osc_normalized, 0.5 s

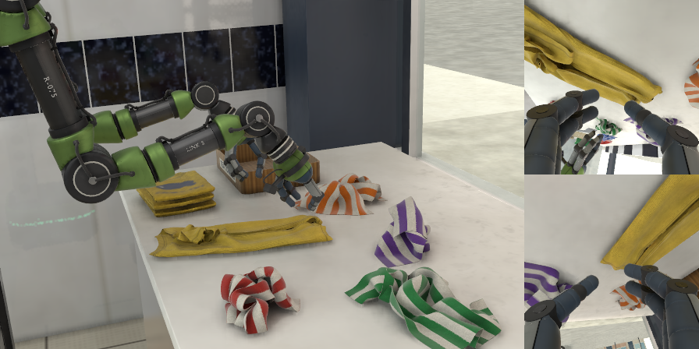R 616 -175 131, 32 38 -87, -55 82 16, 30, tips 0 -24 145, 12 23 146, -12 23 146. L 572 81 130, 6 -59 -80, 95 28 -13, 30, tips 0 24 145, 12 -23 147, -12 -23 147. Base. Camera 134 -1486 644, 27 91 -30, 95 -30 -5

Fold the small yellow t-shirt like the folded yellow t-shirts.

[0.000, 0.000, 0.000, 0.000, 0.000, 0.000, 0.52, 0.000, 0.000, 0.000, 0.000, 0.000, 0.000, 0.000, 0.000, 0.000, 0.174, -0.001, 0.035, 0.041, -0.041, 0.009, 0.53, 0.000, 0.000, 0.000, 0.000, 0.000, 0.000, 0.000, 0.000, 0.000, 0.000, 0.000, 0.000]
